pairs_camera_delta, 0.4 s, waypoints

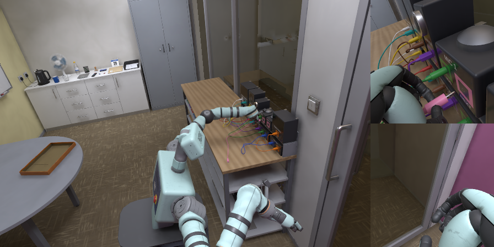R 376 359 838, 52 53 67, 61 32 -73, 12, tips 14 22 91, 14 57 92, 6 36 62. L 519 -11 1672, 57 67 47, 16 47 -87, 0, tips 16 -29 89, 16 -47 91, 5 -37 53. Base. Camera 1013, -13 -86 -49

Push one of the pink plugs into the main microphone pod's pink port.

R: position x=+0 y=+0 z=+0 grip=+1 thumb thumb_x=+0 thumb_y=+0 thumb_z=+0 index index_x=+0 index_y=+0 index_z=+0 middle middle_x=+0 middle_y=+0 middle_z=-1 | L: position x=+1 y=+0 z=+0 rotation rx=+0.2 ry=+0.1 rz=-0.1 grip=-1 thumb thumb_x=+0 thumb_y=-9 thumb_z=-4 index index_x=+2 index_y=+10 index_z=-6 middle middle_x=+1 middle_y=-1 middle_z=-1 | base forward=+0 left=+0 turn_left=+0.0
